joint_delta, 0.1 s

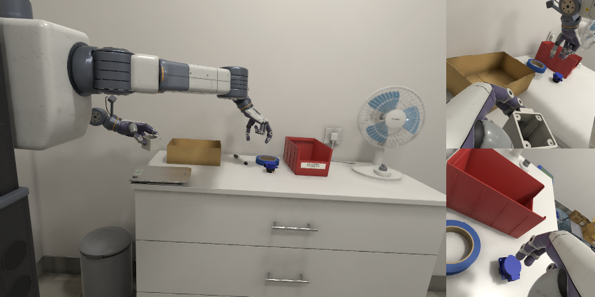R joints 88 56 -95 58 -123 92 -77, 591 -610 136, 0 1 -100, -17 -99 -1, 66, tips 15 6 124, 24 87 125, 6 87 125, -10 40 66, -21 39 59. L joints 46 19 -69 104 56 -34 61, 435 -183 129, -38 -77 -52, -88 47 -6, 51, tips 14 -13 124, 23 -80 125, 6 -78 126, -10 -43 56, -22 -41 51. Torso joints 677. Camera -580 -533 371, 97 6 -24, 8 -100 6

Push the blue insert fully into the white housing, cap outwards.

R471491501406507470504501t500500500i500500500m501500500r500500500l500500500 L500500500500500500500485t502483498i500511499m499507499r500500500l501500501
